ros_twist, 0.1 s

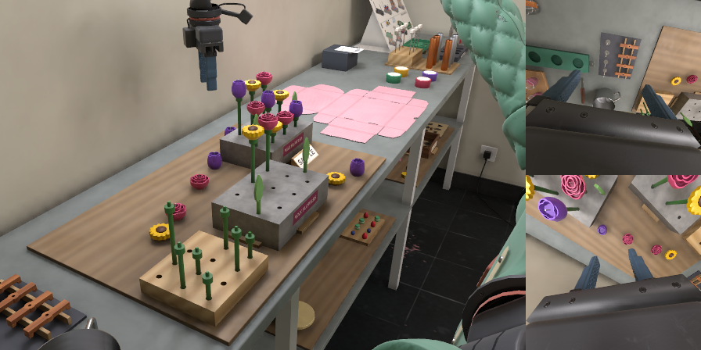R 799 -161 242, -1 0 -100, -81 59 0, 52. L 767 418 279, 0 0 -100, 0 -100 0, 110. Camera 102 621 565, 51 -72 -47, -82 -58 0

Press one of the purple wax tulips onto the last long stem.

right_twist: {linear: {x: 0.106, y: -0.115, z: -0.027}, angular: {x: -0.02, y: 0.01, z: -0.68}}
right_gripper: {position: 0.052}
left_twist: {linear: {x: 0.001, y: -0.001, z: 0.000}, angular: {x: 0.00, y: 0.00, z: 0.00}}
left_gripper: {position: 0.110}
